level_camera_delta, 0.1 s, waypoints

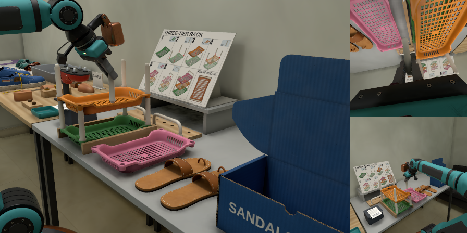R -195 169 993, 45 80 40, -67 1 74, 16. Base. Camera 1195, 0 29 96, 100 -1 0

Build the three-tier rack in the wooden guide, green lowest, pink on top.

R440493480500498501484 B500501500
